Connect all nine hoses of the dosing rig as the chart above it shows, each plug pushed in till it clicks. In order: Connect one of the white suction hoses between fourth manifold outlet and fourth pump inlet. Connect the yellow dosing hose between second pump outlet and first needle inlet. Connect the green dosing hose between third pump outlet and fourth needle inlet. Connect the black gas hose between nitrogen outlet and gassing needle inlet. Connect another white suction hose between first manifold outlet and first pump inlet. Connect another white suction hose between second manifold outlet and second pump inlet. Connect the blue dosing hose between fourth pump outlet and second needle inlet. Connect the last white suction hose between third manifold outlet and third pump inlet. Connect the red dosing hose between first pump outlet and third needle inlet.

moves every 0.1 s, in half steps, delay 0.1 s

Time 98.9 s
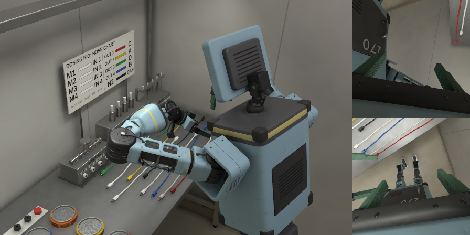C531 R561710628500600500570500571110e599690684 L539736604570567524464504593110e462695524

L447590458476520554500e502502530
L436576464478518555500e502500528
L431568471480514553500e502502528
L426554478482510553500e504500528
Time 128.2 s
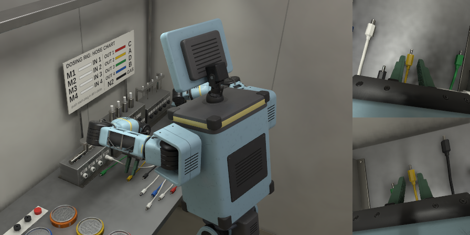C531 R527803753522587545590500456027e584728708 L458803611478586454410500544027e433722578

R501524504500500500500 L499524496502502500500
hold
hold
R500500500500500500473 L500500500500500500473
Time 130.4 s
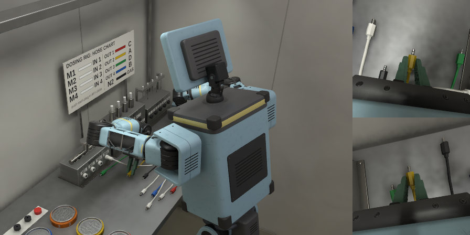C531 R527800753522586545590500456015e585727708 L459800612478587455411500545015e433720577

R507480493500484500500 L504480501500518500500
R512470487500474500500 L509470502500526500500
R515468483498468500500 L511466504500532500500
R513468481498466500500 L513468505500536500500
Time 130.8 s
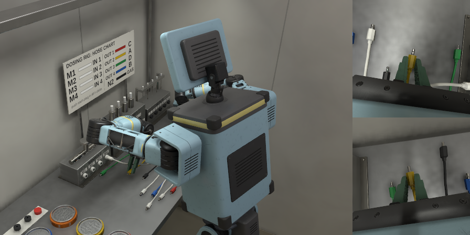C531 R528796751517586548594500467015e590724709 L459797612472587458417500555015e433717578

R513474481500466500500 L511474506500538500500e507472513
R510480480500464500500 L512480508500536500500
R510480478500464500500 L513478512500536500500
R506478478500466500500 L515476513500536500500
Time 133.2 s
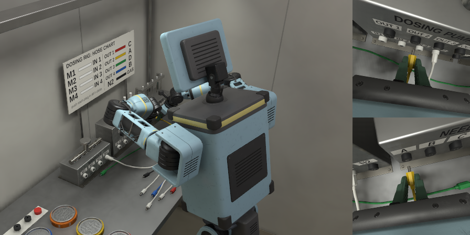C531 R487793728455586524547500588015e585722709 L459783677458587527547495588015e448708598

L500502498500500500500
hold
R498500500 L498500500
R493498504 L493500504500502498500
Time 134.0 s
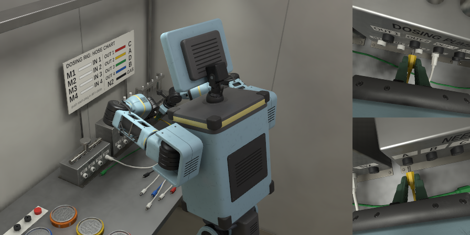C531 R484794729455586524546500589015e582722708 L456783678459587528548495588015e448708597

R493500504 L469500516
R493500505 L462502522
R489500506 L458502523
R487500509 L458502523
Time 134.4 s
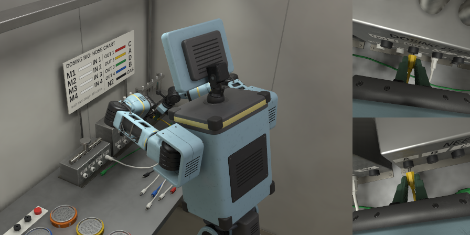C531 R483793730455586524546500589015e580723708 L454782679461588526548495588015e448710598

R484500509
R478500513
R471500516 L467502519
R467502519 L478502513
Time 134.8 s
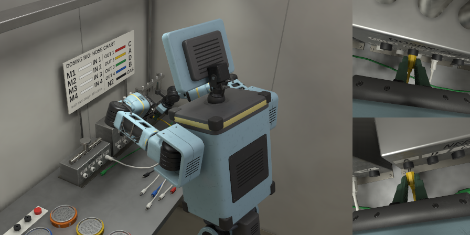C531 R482793731456587523547500589015e578723707 L453783680461588526548496588015e448710598

R464502522 L487502507
R465502521 L493502505
R475500515 L495502505
R489500508 L498500502
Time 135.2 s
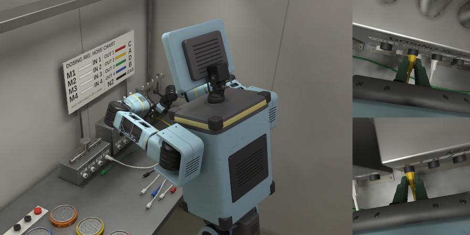C531 R481793731457588522546500589015e576723707 L453783680459587527548495587015e448710598

R502500500 L504500499
R505500497
Re507494503
hold
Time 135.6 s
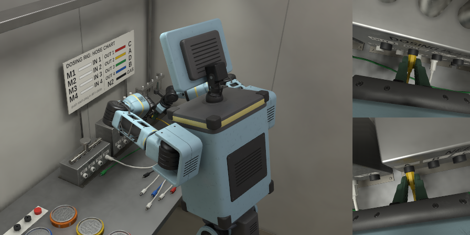C531 R481794731455586524547500588015e579723708 L453783680459587528548495588015e447709597

hold
R504500497500500500512 L502500498500500500512
hold
hold
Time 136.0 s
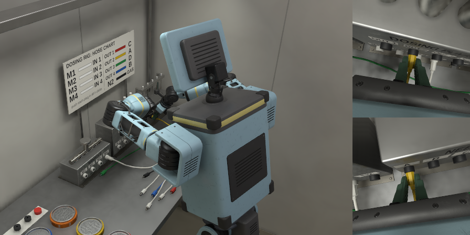C531 R481794731455586524547500588025e579723708 L453783680459587528548495587027e447709597

hold
R502496500 L500498500
R511480496 L509482494
R523458491 L517464484500498500500
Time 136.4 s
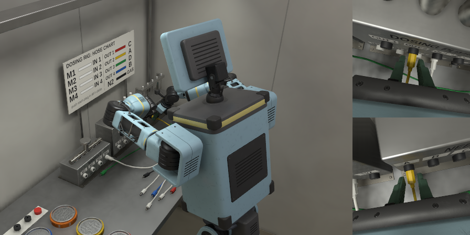C531 R482793731455586524547500588027e581722708 L454782679459587528548495588027e447708597

R534440487500510500500 L520458465498486500500e499462494
R542438487498520500500 L518464449496474501500
R540450496500528500500 L513478444496470503500
R535468503500534500500 L505490446496468503500
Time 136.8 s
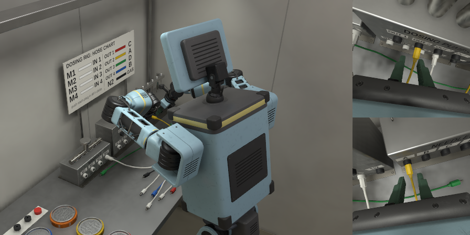C531 R489782729457586527553500585027e587717710 L457775673456587523539496592027e447702596

R528480507500536500500 L500496447496466501500
R526484509498536500500e502486502 L496498448496466501500
R522488510498534500500 L492500449498466500500
R523492512500534498500 L488500449500466502500
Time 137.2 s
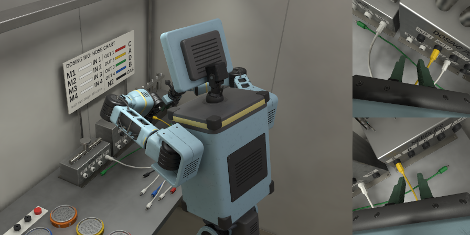C531 R496776730466586538575501566027e590713710 L458773659451587507512498599027e445700594

R519494515500536498500 L482502449500466502500
R518498517500536500500 L473506448500466502500
R518502519500536500500 L467508449502468500500
R516502521500536500500 L464508450502468500500
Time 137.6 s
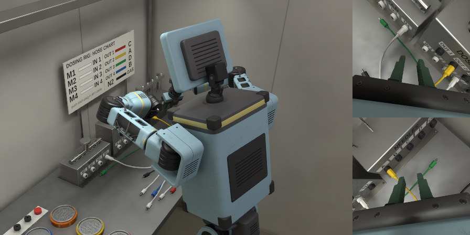C531 R501776733478587545590500543027e588714710 L453774648450586495486497599027e441701589

R516502521500536500500 L462508451502466502500
R516504521500536500500e481498498 L462508451504466501500
R515506522500534500500e479498496 L462508451504468501500
R513508522502534500500e477502496 L462510451502468502500
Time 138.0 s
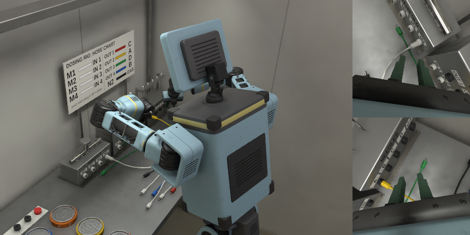C531 R504776738492587549599500517027e584714709 L445776637452586485462494592027e435702581

R515514522500536500500 L462512451502466502500
R516520521500536500500 L462516453504466501500
R515520524500536500500 L461524457505466503500
R515532524500534500500 L461540459503468504500
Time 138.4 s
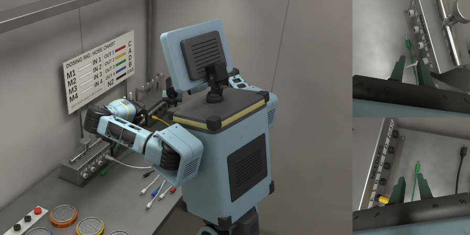C531 R507779743505587550599500490027e579716708 L436779627456586476440491579027e431705573

R513554526500532500500 L461558469503470504500
R513570526502530500500 L465572478505474503500
R511570522502524500500e471532487 L473568487505480503500
R507554515500516500500 L480552494503486504500
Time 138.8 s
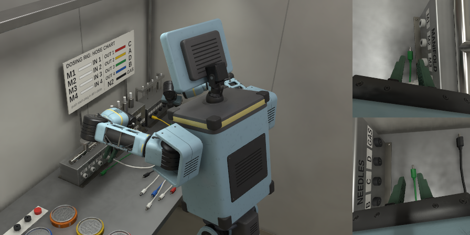C531 R510790748516587547595499468027e574722707 L429790621459586470426488566027e429711571

R504528507500508500500 L491528498
L498510498500498500500
R500500500
hold
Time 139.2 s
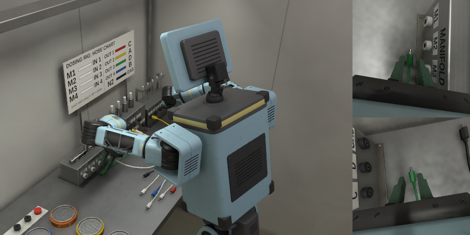C531 R511797750520587546592500461027e570726705 L426797620460586468422486561027e429715571

R500504500 L500504500
R503522504 L496522501
R503542505 L494540499
R503544505500498500500 L495542497
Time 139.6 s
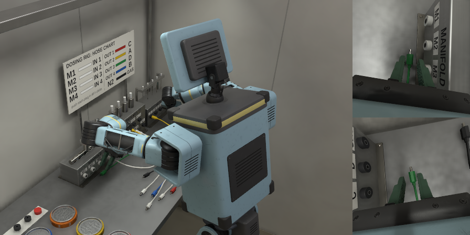C531 R511801751520587546592499461027e570728704 L426801619460586468422487561027e430718572

R503532505 L496528499
R502516502 L498514500
hold
hold
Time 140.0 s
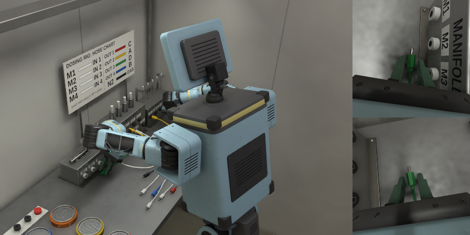C531 R512807751519587546592500462027e569731704 L425806619460586468422487561027e430720572

R500500500500500500473 L500500500500500500473
hold
hold
hold
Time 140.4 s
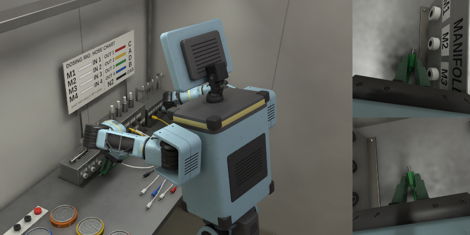C531 R512807751519587546592500462016e569731704 L425806619460586468422486561016e430720572

R500496500 L500498500
R497476496 L505476503e498480502
R495456493 L509456504
R497464495 L507464505
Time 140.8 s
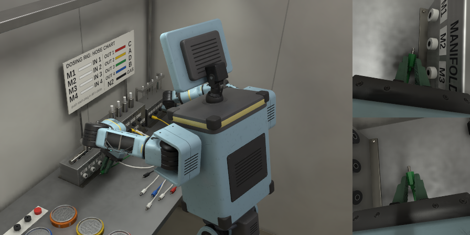C531 R511802751519587546593500462015e570728705 L426801620460586468422486561015e430717572

L502488502500500500500
hold
hold
hold
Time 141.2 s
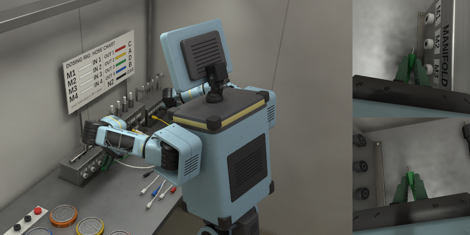C531 R511800750519587546592500462015e571728705 L426800620460586468422486561015e430716572

hold
R513490491500492500500 L520492490497508496500
R527478480500484500500e553474518 L541482482493516493500
R543468471500476500500e578466521 L564472473490524490500
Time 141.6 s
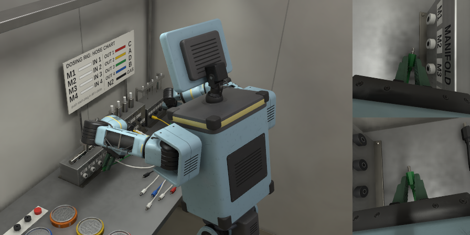C531 R514798748516586548595500468015e576725707 L431798618460586468425490566015e429715571

R553464461498468500500e595468518 L579468466487528488500
R560468455498464500500e604472512 L583470465490530490500
R558474454500464500500 L581476467493530493500
R544484463500472498500 L585482467495530497500
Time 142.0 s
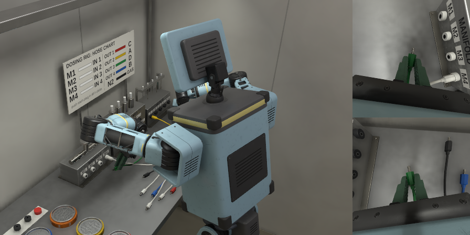C531 R526791739503586550600500493015e598719710 L448792611459587471442499581015e429710571

R529488474500478498500 L588482470500532500500
R531484473498474500500 L579480478500532500500
R541476469498466500500 L569476490498530500500
R536468476500464500500 L558470507500530500500
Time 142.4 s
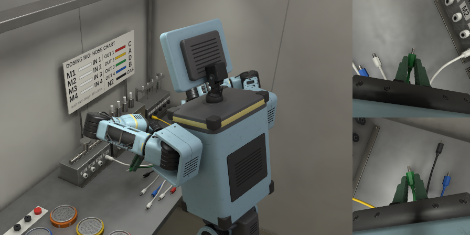C531 R533788734494587550599500511015e607718709 L464788606454587480460500592015e431709575

R526462487500462500500 L548464525500532498500
R511456502500462498500 L535458544500534498500e527464535
R499456515500462498500 L526454560500534500500
R482462530502462498500 L517458576502532500500
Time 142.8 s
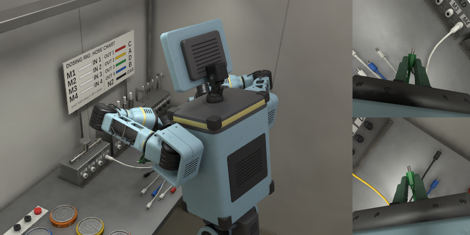C531 R537779732481586546592500539015e622715706 L474779613451587492484500599015e436704583

R470474543504464497500 L510468590502530500500
R458488547503468495500e473488509 L500482602504528499500
R455502548503476495500e460490514 L491496608506524499500
R460506543505482495500 L488504613508520498500
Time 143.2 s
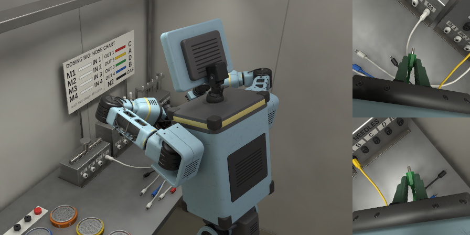C531 R530774741472586542580497561015e622712706 L475773633451587505506498600015e442699589

R468508535504486497500 L486506613508520498500
R471504530504488499500 L486504613510520498500
R469508531504488497500 L486506613510520498500
R457516541505482495500 L486508613508520498500
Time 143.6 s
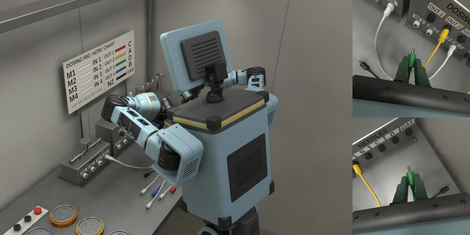C531 R523776748469586541572493569015e614712708 L472774658453587516521493598015e446701596

R447526553505476495500 L485512609508522498500
R441548553507470495500 L482520602510526498500
R444564546509468494500e425526503 L479528588509528496500
R455566531509472494500 L481528567509524496500
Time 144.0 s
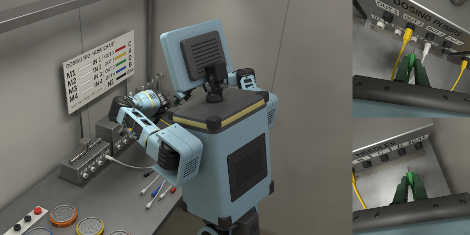C531 R509786760464585538555487583015e597717710 L468779683460586530540487591015e453708603

R469550518505480497500 L484522544508520498500
R487534507502488498500 L494518520
R496508503502496500500 L499506504502504500500
L500500500
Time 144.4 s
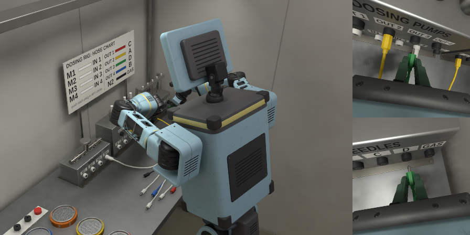C531 R505793763462585536546484587015e591721709 L466782689463585537548483586015e454711603

hold
R498502500 L498500500
R491502504 L493500504
R483500507 L485500507500500498500
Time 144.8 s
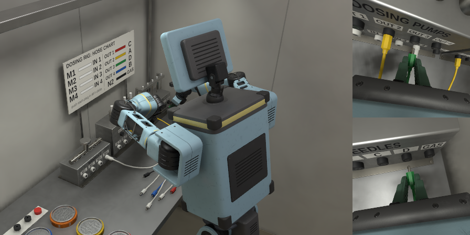C531 R505794763462585537546483587015e591721709 L466782689463585537548483586015e454711603

R482498510 L483502507
R483500507 L481500508
R489500506 L476500511
R493498504500498500500 L469500516
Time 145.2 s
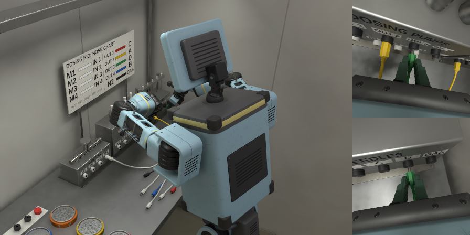C531 R501794765462585537546483587015e586722709 L462782691465586537548483586015e453711603

R493498504 L459500520
R489498506 L458500523503500504500
R487500507 L458500523
R484500509 L463500520
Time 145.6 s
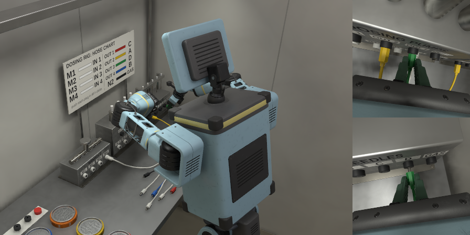C531 R501793765463586536546483587015e584722708 L460782692467587535548484586015e454713603

R478500511
R472500514 L467500517
R471500516 L478500511
R465500519 L489500506
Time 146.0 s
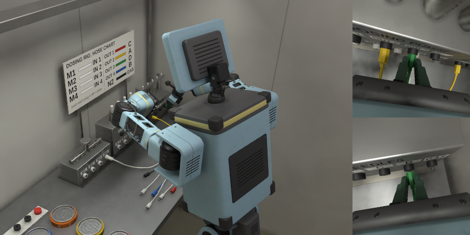C531 R499793766463586535546484587015e580723708 L460782692466587536548483586015e454713603

R471500516 L493500504
R475498515 L496498503
R487498509 L500498502
R502498500 L504498499
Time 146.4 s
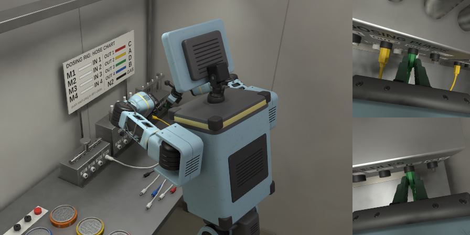C531 R499794766464586535546484588015e581723708 L460782692464586537548483586015e453712603

R504498497 L504498497
hold
hold
R501498496500500502512 L502498498500500500512
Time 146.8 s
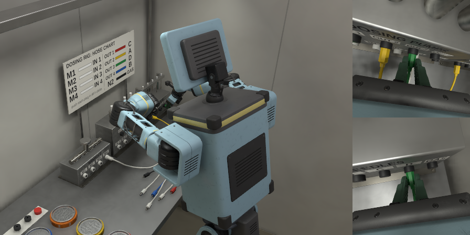C531 R499794766462585536546483587015e583723709 L460782692464586537548483586015e453712602

hold
hold
hold
R502498500 L502500498
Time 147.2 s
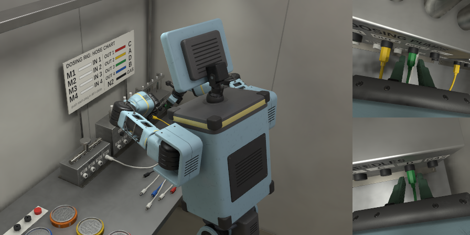C531 R499793765462585536546484587027e584723709 L460782692464586537548483586027e453712602

R509480494e515480505 L508480490
R519458484500502500500e534466507 L516460478498496500500
R534442475498510502500e555462507 L523458461495484503500
R545440473495518503500e564464504 L524470448491472504500
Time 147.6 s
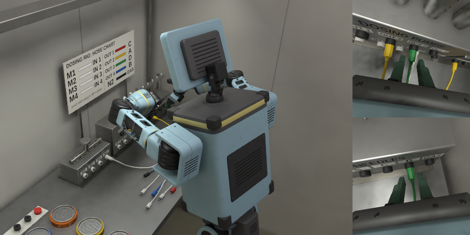C531 R503786762462585537549484586027e591717710 L463775687462586534544485589027e452707601

R547452478491528506500e557472501 L522480447491466504500
R542466484491532508500 L518488449488466502500
R538482488491534508500 L515498450488466502500
R537482491491534508500 L512498449490464502500
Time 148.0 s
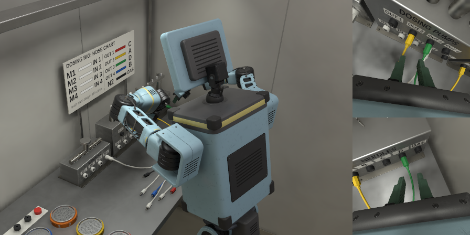C531 R512778758466585540565491575027e600713710 L467773677454587518523492597027e454704603

R539488490493534505500 L514500446490464502500
R541492492495536505500 L515502444490464502500
R541496492495536505500 L515504442492464502500e504496501
R541500492497536505500 L513508440496464501500
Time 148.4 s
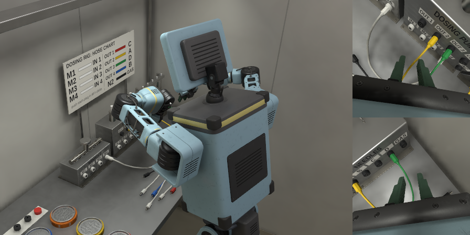C531 R522776756474586544585498553027e608712709 L471773663451587497493499600027e456704604

R541504492498536502500 L510508437498464500500
R543508491498536500500 L509514433498462500500
R543508491498536500500 L511512434498462500500e485502489
R543510491498536500500 L511512434498464500500e488486490
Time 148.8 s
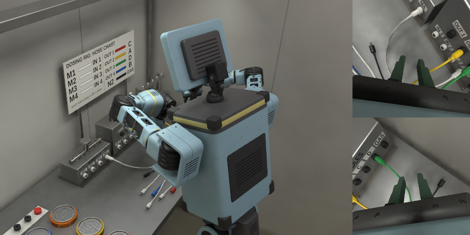C531 R530777755484586548595500531027e611712709 L473775651452587485469500595027e453704602

R545512491500536500500e512498498 L511512434500464500500e485486487
R545512491500536500500e510496498 L511514434500462500500
R543510491500536502500 L511512434500462500500
R543520491500534500500 L511518434498464500500
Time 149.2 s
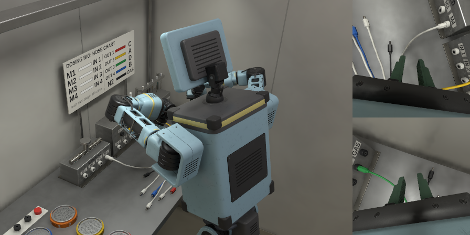C531 R541780752499587550600500501027e614713708 L476778634459587471441500581027e449704598

R542522494500534500500 L510522439500464500500
R540528496500536500500 L509532443500464498500
R537546501500536500500 L504552448500464498500
R530560508500534500500 L498568458500464500500
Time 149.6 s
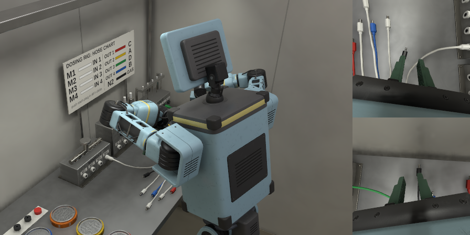C531 R550786752512587549597501474027e615716708 L478786622469587461421500562027e443709593

R522562510500528498500e475518505 L496570470500472500500
R513552512500520500500 L495556483500480500500
R505530507500510500500 L496532493
L500510498500496500500
